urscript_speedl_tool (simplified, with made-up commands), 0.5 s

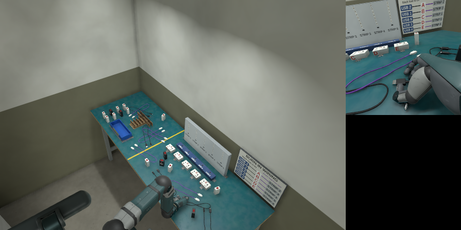R 72 1618 973, -10 65 76, 99 0 13, 19, tips 17 23 107, 17 70 108, 6 44 74. Base. Camera 1617, 1 65 76, 100 -1 0

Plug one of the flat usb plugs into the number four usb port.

speedl(in_tool([0.000, 0.000, 0.000, 0.00, 0.00, 0.00]), a=5)
rq_move(218)
set_thumb([0.001, 0.002, 0.000])
set_index([0.003, -0.017, 0.000])
set_middle([0.000, 0.000, 0.000])
set_base([0.000, 0.000, 0.000])
